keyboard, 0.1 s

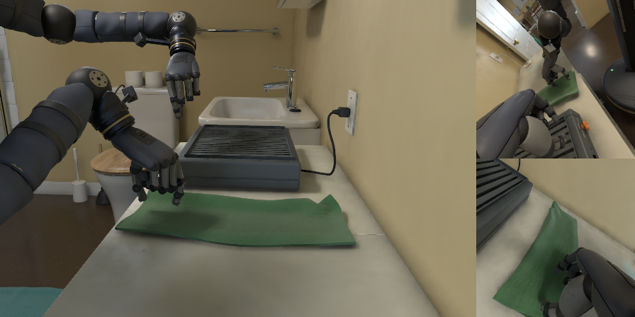R -141 269 636, 1 100 7, 98 1 -22, 32, tips 15 14 124, 15 79 126, 6 44 74, -10 40 66, -21 39 60. L -136 152 862, 7 100 -4, -4 4 100, 11, tips 15 -28 124, 15 -66 126, 6 -43 74, -10 -41 66, -21 -39 59. Camera 314, 0 29 96, 100 -1 0

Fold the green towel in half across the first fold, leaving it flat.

R> f6
